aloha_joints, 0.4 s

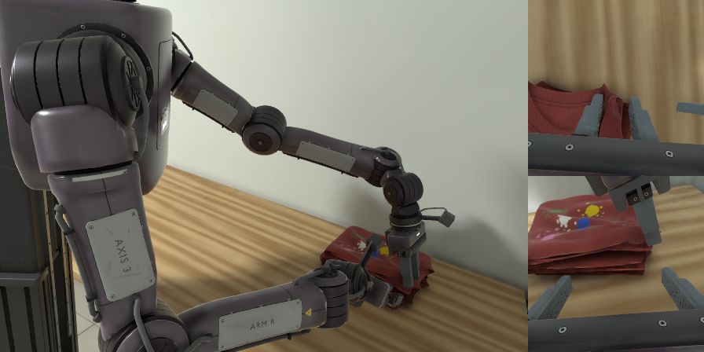R joints 12 13 -27 85 -27 -23 17, 591 10 76, 62 60 -50, 69 -72 0, 110. L joints 58 -2 -27 28 -53 -51 -156, 692 30 83, 24 -25 -94, -72 -69 0, 32. Torso joints 775. Base. Camera 211 -650 581, 15 92 -37, 99 -11 12
[1.018, -0.029, -0.466, 0.497, -0.924, -0.884, -2.714, 0.29, 0.206, 0.234, -0.466, 1.485, -0.473, -0.396, 0.301, 1.00, 0.775, 0.000, 0.000, 0.000]

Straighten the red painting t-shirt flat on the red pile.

[1.006, -0.002, -0.442, 0.592, -1.023, -0.934, -2.626, 0.29, 0.206, 0.234, -0.466, 1.485, -0.473, -0.396, 0.301, 1.00, 0.775, 0.000, 0.000, 0.000]
